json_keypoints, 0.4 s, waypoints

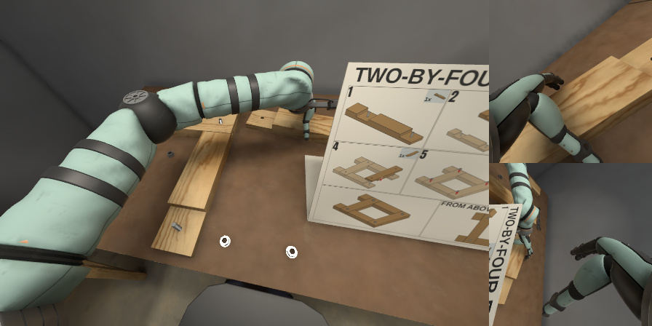R 543 -267 361, 34 -2 -94, 54 82 18, 81, tips 13 -10 103, 18 89 104, 3 90 105. L 646 -92 30, -5 -29 -95, -99 17 0, 81, tips 13 27 93, 18 -106 93, 3 -107 94. Base. Camera 219 15 375, 58 16 -80, 19 -98 -5
{"right": {"points": [501.8, -264.2, 473.4, 515.3, -308.1, 351.6, 569.8, -225.4, 369.5], "thumb": [12.7, -10.5, 103.3], "index": [17.8, 89.1, 104.2], "middle": [3.4, 89.7, 105.2]}, "left": {"points": [652.3, -56.5, 144.6, 596.3, -83.1, 30.1, 695.5, -100.2, 29.8], "thumb": [12.9, 27.5, 92.8], "index": [18.2, -106.3, 92.8], "middle": [3.3, -106.7, 94.2]}, "base": [0.0, 0.0, 0.000]}

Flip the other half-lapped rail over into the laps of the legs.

{"right": {"points": [501.8, -264.3, 473.3, 515.4, -308.3, 351.6, 569.9, -225.6, 369.3], "thumb": [12.6, -10.3, 103.3], "index": [17.8, 89.0, 104.3], "middle": [3.4, 89.6, 105.3]}, "left": {"points": [652.7, -57.1, 140.8, 596.8, -83.7, 26.3, 695.9, -100.8, 26.1], "thumb": [12.9, 27.7, 92.7], "middle": [3.3, -106.8, 94.1]}, "base": [0.0, 0.1, 0.000]}
